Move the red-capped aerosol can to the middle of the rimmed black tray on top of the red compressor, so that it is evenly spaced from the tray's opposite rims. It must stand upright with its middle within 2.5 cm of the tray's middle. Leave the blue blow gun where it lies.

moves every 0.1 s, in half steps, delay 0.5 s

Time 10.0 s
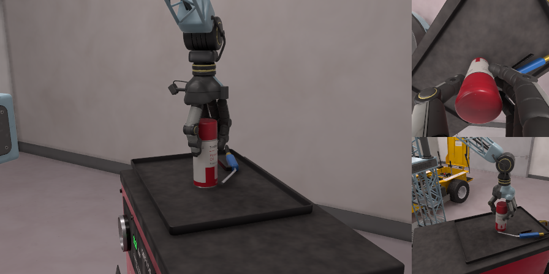C514 R500575530500600500550499586063t500454676i530526678m500540678r470526678e465450435

Rt500488500i500520500m500511500r500520500
Rt500488500i500520500m500512500r500520500
Rt500489500i500517500m500512500r500517500
Rt500491500i500512500m500510500r500512500
Rt500495500m500505500
Rt500499500m500501500
R502488499t500501500m500498500
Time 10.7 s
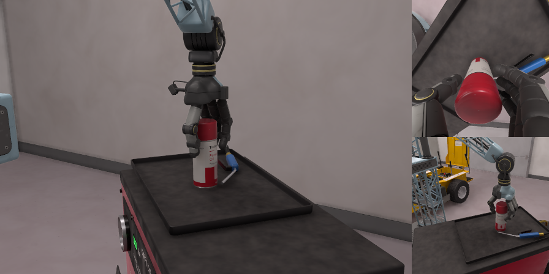C514 R500575530500600500550500586079t500446675i530540678m500548678r470540678e465450435

R502474499t500502500i500501500
R500456500t500502500m500499500
R499440498t500503500
R499424498
R500414500
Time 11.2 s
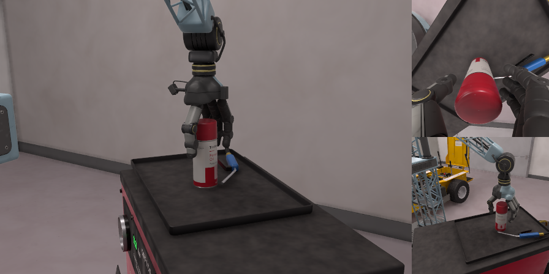C514 R500575530500600500550500586102t500435676i530558678m500560678r470558678e465450434

R500414500
R500420500
R499438498
R498456501
R500478500
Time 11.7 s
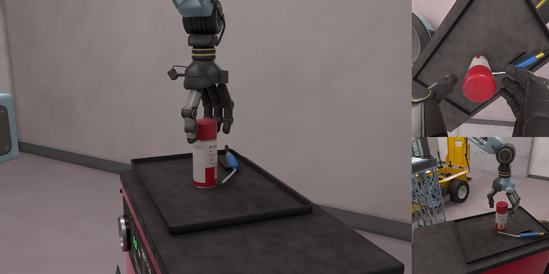C514 R500561530500600501550499586098t500438676i530558678m500559678r470558678e463441431

R500490500
hold
hold
hold
hold
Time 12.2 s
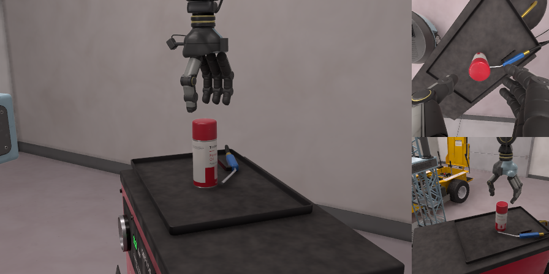C514 R500545530500600501550499586097t500438676i530558678m500559678r470558678e461434429

hold
hold
hold
hold
hold
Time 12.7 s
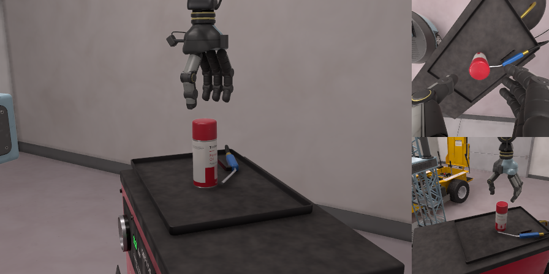C514 R500544530500600500550500586097t500438676i530558678m500559678r470558678e461434429

hold
hold
hold
hold
hold
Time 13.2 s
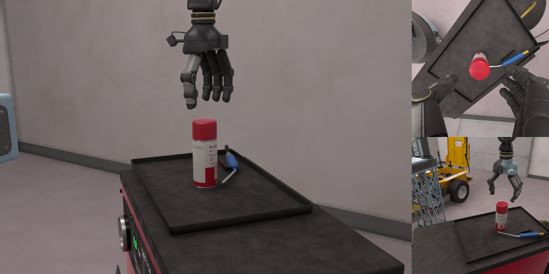C514 R500544530500600500550500586097t500438676i530558678m500559678r470558678e461434429

done
